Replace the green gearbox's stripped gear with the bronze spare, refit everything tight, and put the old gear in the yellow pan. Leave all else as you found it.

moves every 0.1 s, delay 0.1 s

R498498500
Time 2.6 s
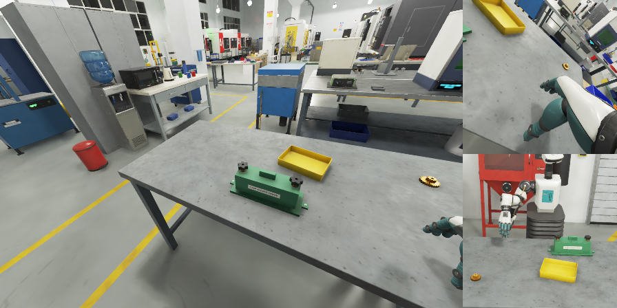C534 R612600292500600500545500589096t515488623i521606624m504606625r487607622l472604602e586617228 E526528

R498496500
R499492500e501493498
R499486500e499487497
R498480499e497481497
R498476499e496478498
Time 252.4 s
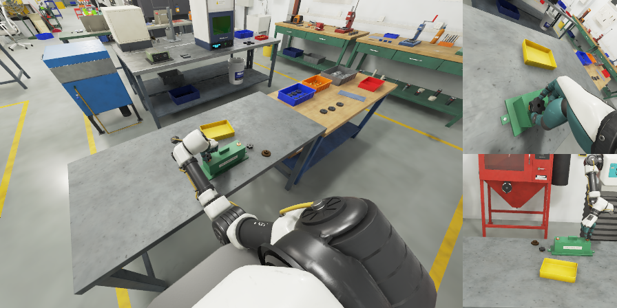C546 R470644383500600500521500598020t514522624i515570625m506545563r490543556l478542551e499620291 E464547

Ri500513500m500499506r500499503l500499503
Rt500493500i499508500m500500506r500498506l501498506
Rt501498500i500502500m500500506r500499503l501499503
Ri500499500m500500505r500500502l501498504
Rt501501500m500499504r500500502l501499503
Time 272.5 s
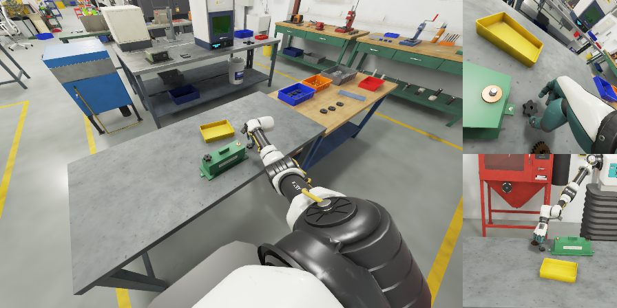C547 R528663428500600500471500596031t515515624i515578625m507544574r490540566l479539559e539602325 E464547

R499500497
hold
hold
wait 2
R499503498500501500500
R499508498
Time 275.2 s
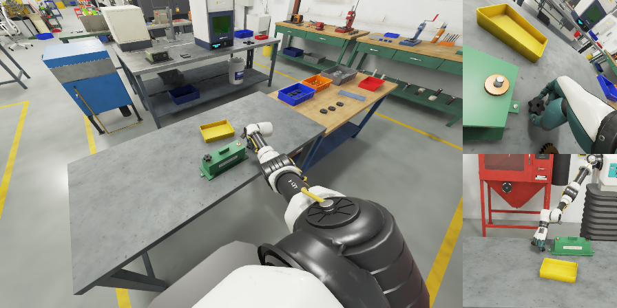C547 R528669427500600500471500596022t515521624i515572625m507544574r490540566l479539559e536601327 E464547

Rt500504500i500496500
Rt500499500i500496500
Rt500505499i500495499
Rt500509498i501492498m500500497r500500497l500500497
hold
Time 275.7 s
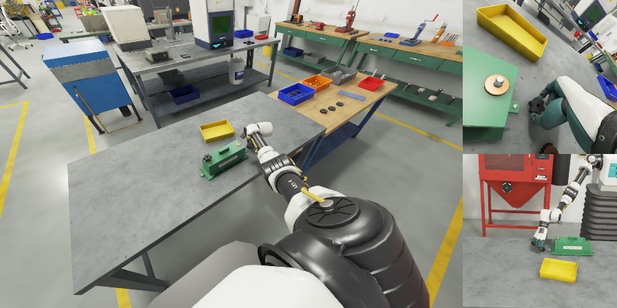C547 R528669427500600500471500596018t515523624i515568625m507544573r490540565l479539559e536601327 E464547

Rt501510498i501492498m500500497r500500497l501500497
Rm500500497r500500497l501501498
Rm500500497l501501498
Rm500500497r500500497l500500498
R499496498m500500497r500500497l500500498
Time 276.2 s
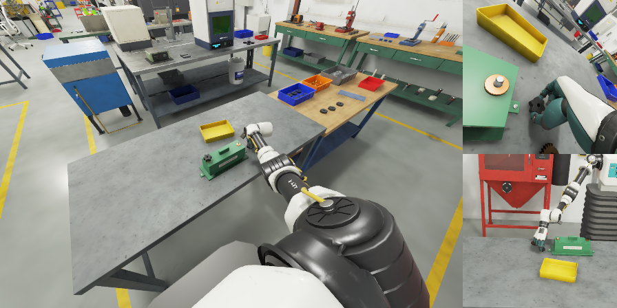C547 R528669427500600500471500596016t515524624i515568625m507544568r490540561l479540555e536601327 E464547

R499490498500499500500
R500481497500496500500m500500497r500501497l500501498
R501466497500490500500
R500453497500483500500
R498443497500479500500t501510498i501491498m500501498r500501499l500501499
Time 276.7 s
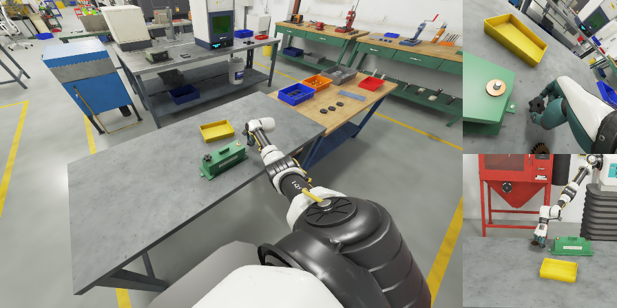C547 R528657427500600500460500591016t515524624i515568625m507544565r490541557l478541552e542601326 E464547

R495443494500478500500t501512498i501489498
R485453486500478501500t501514497i502487497r500501499
R474467476499478501500t501515496i502485496r500501499
R464483468499478500500t501517496i502483495
R460494465499478500500t502519495i503481494r499501499
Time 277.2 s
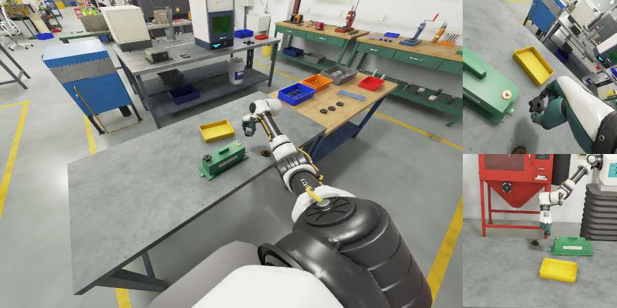C547 R519638420501600501429500570015t515526624i515568625m507545563r490542556l478542551e549599325 E464547

R467503471499483500500
R478507480500488501500t501520495i503480494
R490506490500494501500
Rt501513497i501486497r500501500
Rt501508498i501491498
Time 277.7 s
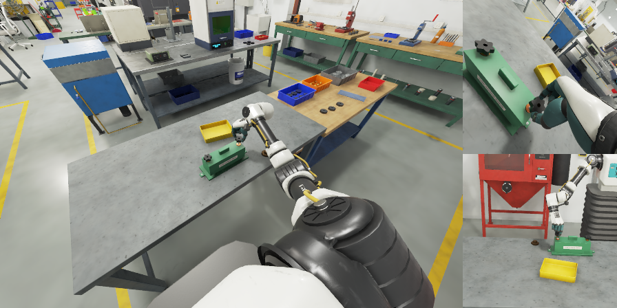C546 R510641412500600500418500557015t515526624i515567625m507545563r490543556l478542551e548603323 E464547

R499498498
hold
hold
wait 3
R499500498
R498502498
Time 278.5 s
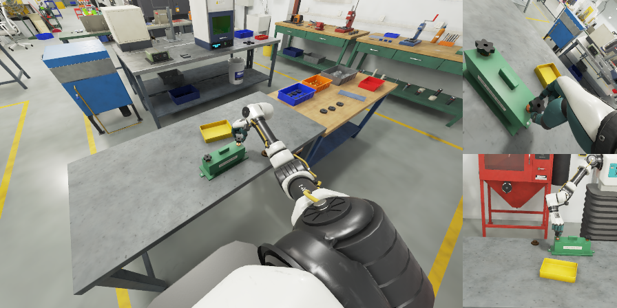C547 R509641412500600500418500557016t515525624i515567625m507545563r490543556l478542551e547603323 E464547

R499504498
R500503498
R500502499
R499501499
R499500499
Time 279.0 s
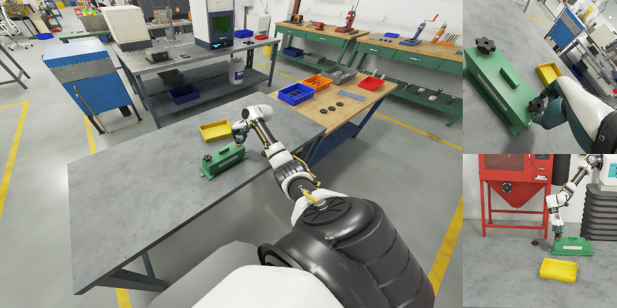C546 R509644412500600500418500557016t515525624i515567625m507545563r490543556l478542551e547604322 E464547

hold
hold
R500499498500510500500
R500499498500522500500
R500499498500534500500t501511498i502491498
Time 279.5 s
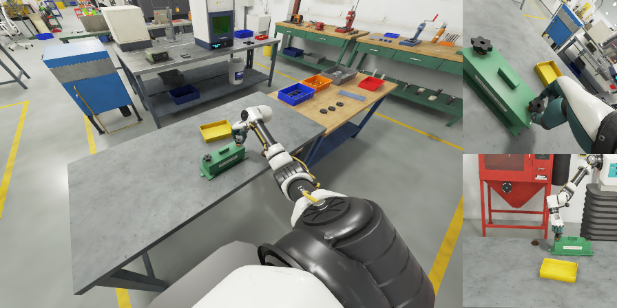C546 R509644412500600500426500567016t515525624i515567625m507545563r490543556l478542551e547606320 E464547

R500499498500540500500t501513497i502489497
R499499499500544500500t502515496i502486496
R499499499500545500500t502517496i502484496
R499499499500545499500t503519495i502483495
R499499499500544499500t504521494i503481494
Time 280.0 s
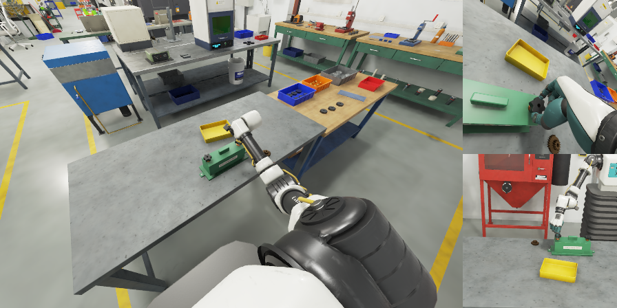C546 R509644412499600500488500599015t514525624i515567625m507545563r490543556l478542551e538614314 E464547

R499499498500539499500
R499498498500532499500
R499498498500520499500
hold
hold
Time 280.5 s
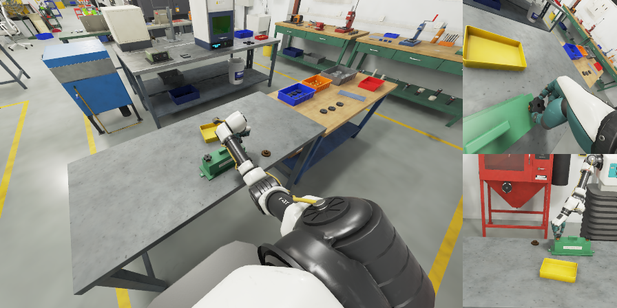C546 R509644412500600500532500595015t514526624i516567625m507545563r490543556l478542551e527614314 E464547

Rt504517496i502484496
Rt504519495i502482495
Rt502510498i501491498
Rt499500500i500499500
Rt500498500i500502500
Rt500496500i500504500
Rt501490500i500510500m500499503r500499502l500499501
Rt501487500i500513500m500499506r500500504l500500503
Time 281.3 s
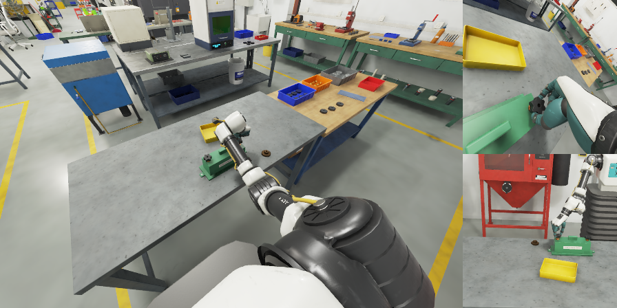C546 R509644412500600500533500595020t514523624i516571626m507545563r490543556l478542551e526614314 E464547

R500498499t501491500i500510500r500499504l501498505
Rt501497500i500503500m499500506r500497504l501499503
Rm499500506r500497504l501498504
Rr500500503
Rm500500503r500501504l501499503
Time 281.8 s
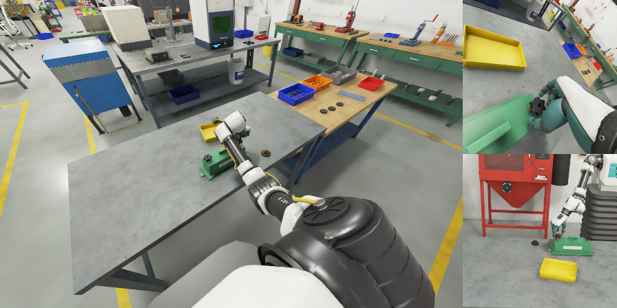C546 R509644412500600500533500595034t515513624i516581626m506543572r490540562l479539557e526614314 E464547

Ri499500500r500500502l500500502
Rr500500502
Rr500499501l500500501
hold
R500498498
R498496492
R498495486501499501500
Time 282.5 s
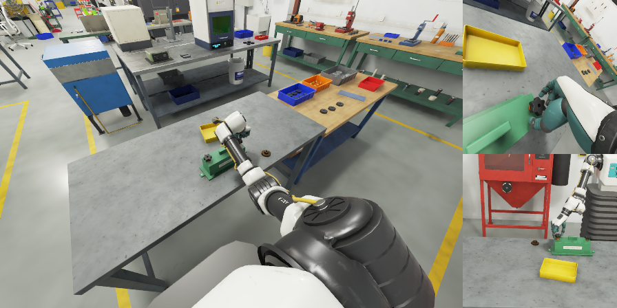C546 R509644411500600500533500595034t515514624i515581626m506544574r490540566l479539560e527614313 E464547

R504495484501493501500
R513497485500485500500
R517498485499481500500
R514498484500480500500i500495499
R507498483500479500500
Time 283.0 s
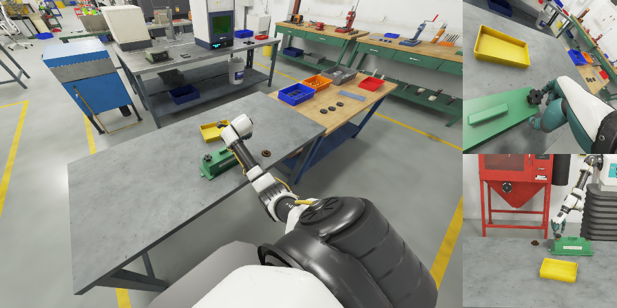C547 R513643405500600500514500599035t515514624i515584626m506544574r490540566l479539560e541618308 E464547

R500498484500479500500i501494499
R494498487500479500500i501493500
R489498490500479501500
R486499495500479501500i503494500
R485499500499479500500
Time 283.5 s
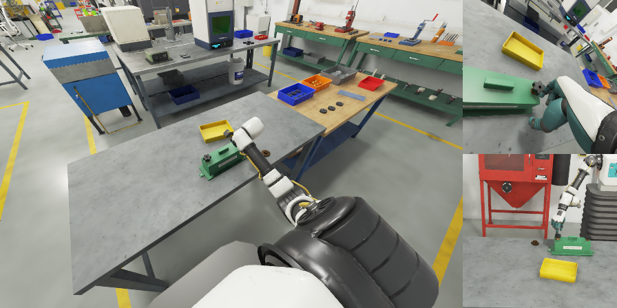C546 R512643399500600501479499598032t515513624i514577625m506543574r490540566l479539560e550617306 E464547

R488499507499479500500i502501501
R492499511500480500500i501503501
R496499514500485501500i500506501
R500499516500491501500i500508501
R505499516i499509501
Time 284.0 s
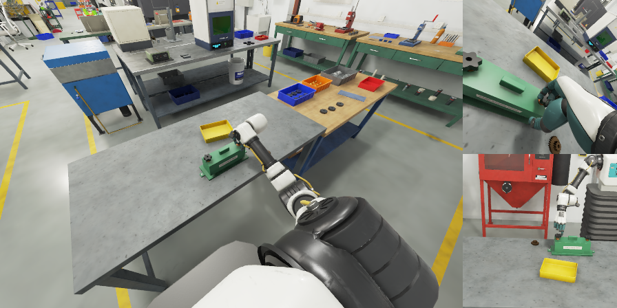C546 R508643403499600500450500587030t515514624i517573625m506544574r490540566l479539560e551613312 E464547

R509499515i498510500
R514499512i498507500
R517499508i498505499
R518498502i498502499
R517498497i498499499
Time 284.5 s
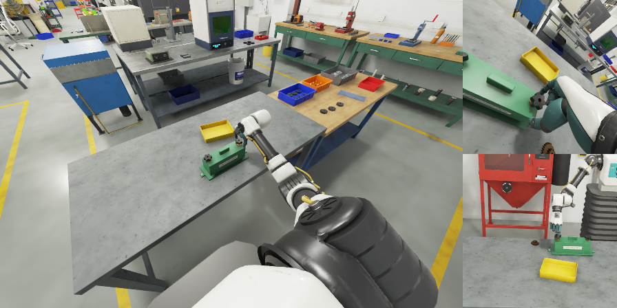C546 R513643409499600500448500585036t515514624i516585625m506544574r490540566l479539560e553610314 E464547

R515498492i498497500
R512498488i498494500
R506498484i499493500
R501498483i500491500
R494499483i502490501
